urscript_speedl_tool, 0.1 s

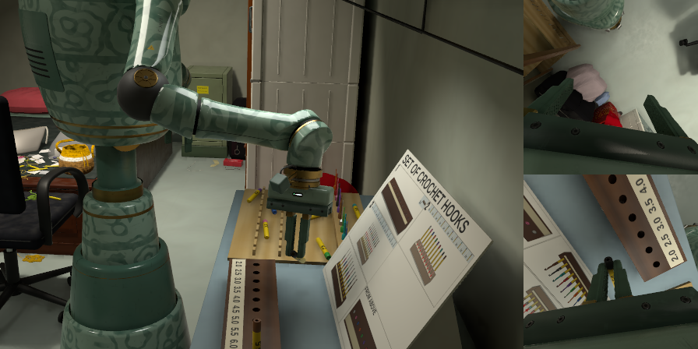R 73 463 979, -6 99 -16, -95 -1 31, 11. L -247 482 1761, 0 100 0, -62 0 78, 110. Base. Camera 566, 1 31 95, 100 -2 0

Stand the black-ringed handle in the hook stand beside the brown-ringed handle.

speedl(in_tool([0.192, -0.067, 0.028, -0.12, 1.43, 0.26]), a=5) # right
rq_move(255) # right
speedl(in_tool([0.000, 0.000, 0.000, 0.00, 0.00, 0.00]), a=5) # left
rq_move(0) # left
set_base([0.000, 0.000, 0.00])
